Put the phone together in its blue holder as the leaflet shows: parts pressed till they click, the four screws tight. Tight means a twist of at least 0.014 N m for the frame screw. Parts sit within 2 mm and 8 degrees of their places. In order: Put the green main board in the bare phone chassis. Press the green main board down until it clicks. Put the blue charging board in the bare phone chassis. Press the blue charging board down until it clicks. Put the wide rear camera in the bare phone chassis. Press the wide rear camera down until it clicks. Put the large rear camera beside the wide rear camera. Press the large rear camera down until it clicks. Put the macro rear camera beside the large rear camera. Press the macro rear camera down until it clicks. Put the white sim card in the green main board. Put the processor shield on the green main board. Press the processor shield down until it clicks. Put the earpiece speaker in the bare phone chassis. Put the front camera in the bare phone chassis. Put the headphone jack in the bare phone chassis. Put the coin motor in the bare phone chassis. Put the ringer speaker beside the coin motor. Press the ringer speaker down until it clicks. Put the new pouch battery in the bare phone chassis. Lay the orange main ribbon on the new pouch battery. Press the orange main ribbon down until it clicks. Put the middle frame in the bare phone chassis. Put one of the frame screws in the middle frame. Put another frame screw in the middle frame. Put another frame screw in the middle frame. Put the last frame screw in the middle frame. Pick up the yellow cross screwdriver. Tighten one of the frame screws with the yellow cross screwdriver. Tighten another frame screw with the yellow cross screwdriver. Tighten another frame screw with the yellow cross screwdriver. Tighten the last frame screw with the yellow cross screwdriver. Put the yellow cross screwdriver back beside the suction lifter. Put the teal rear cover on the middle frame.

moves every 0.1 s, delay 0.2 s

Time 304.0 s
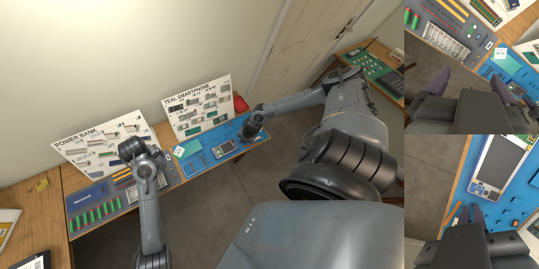C566 R563718333500600500423500564013e610590329 L446666285500600500561500579094e466639203 E448566

R498507499500519500500
R499505499500509500500
hold
hold
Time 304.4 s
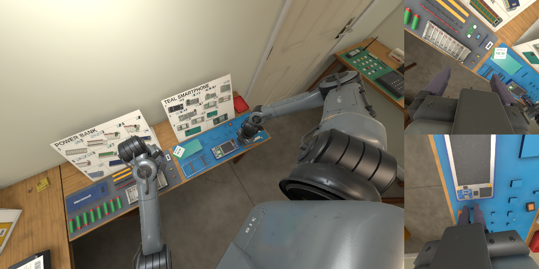C566 R562720332500600500449500586013e610593328 L446666285500600500561500579094e466639203 E448566

hold
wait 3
R500506500
R500511500
R500508499
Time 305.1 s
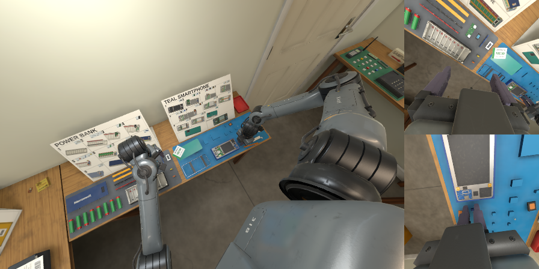C566 R562720332500600500449500586013e610593328 L446666285500600500561500579094e466639203 E448566

hold
hold
R500500500500500500494
hold
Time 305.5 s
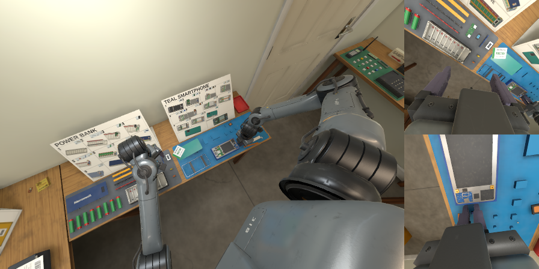C567 R562723332500600500449500586013e610595327 L446666285500600500561500579094e466639203 E448566

hold
hold
hold
hold
R500500500500500500497
